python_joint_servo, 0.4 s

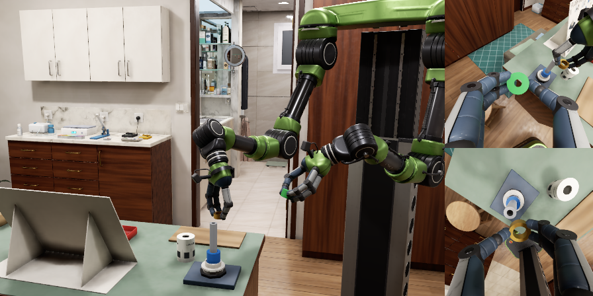R joints 10 26 81 38 -96 112, 638 -251 993, -1 -1 -100, -40 -91 2, 24, tips 0 -21 144, 12 20 146, -12 21 146. L joints -18 7 109 48 -76 67, 594 -50 1081, 70 -35 -62, -45 -89 0, 24, tips 0 21 145, 12 -20 146, -12 -20 146. Torso joints 727. Base. Camera 1543 442 1399, -78 -59 -18, -60 80 1
right.servo_j([0.172, 0.461, 1.422, 0.664, -1.668, 1.957])
right.gripper.move(0.024)
right.move_thumb(0.000, -0.021, 0.144)
right.move_index(0.012, 0.020, 0.146)
right.move_middle(-0.012, 0.021, 0.146)
left.servo_j([-0.321, 0.122, 1.910, 0.839, -1.326, 1.178])
left.gripper.move(0.024)
left.move_thumb(0.000, 0.021, 0.145)
left.move_index(0.012, -0.020, 0.146)
left.move_middle(-0.012, -0.020, 0.146)
torso.move(0.727)
base.move(0.000, 0.000, 0.000)

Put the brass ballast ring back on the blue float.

right.servo_j([0.158, 0.547, 1.284, 0.662, -1.626, 1.923])
right.gripper.move(0.010)
right.move_thumb(0.000, 0.004, 0.133)
right.move_index(0.012, -0.001, 0.138)
right.move_middle(-0.012, -0.003, 0.137)
left.servo_j([-0.321, 0.120, 1.914, 0.839, -1.327, 1.178])
left.gripper.move(0.009)
left.move_thumb(0.000, -0.006, 0.132)
left.move_index(0.012, 0.003, 0.137)
left.move_middle(-0.012, 0.002, 0.137)
